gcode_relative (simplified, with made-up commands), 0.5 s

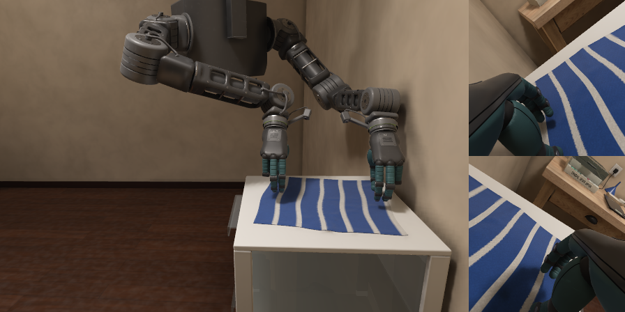R 514 -124 918, 0 1 -100, 74 -67 -1, 43, tips 15 18 124, 24 76 125, 6 76 125, -10 40 66. L 674 44 912, 0 0 -100, -79 62 0, 43, tips 15 -18 124, 24 -76 125, 7 -76 125, -10 -40 66. Base. Camera 1114 -579 1209, -84 46 -28, 49 87 -4

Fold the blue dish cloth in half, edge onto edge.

T1 G91 G1 X-3.2 Y-2.1 Z-23.7 A0.0 B0.0 C-0.2 S43.3
T2 G91 G1 X0.6 Y-0.8 Z-22.6 A0.0 B0.0 C-0.5 S43.3
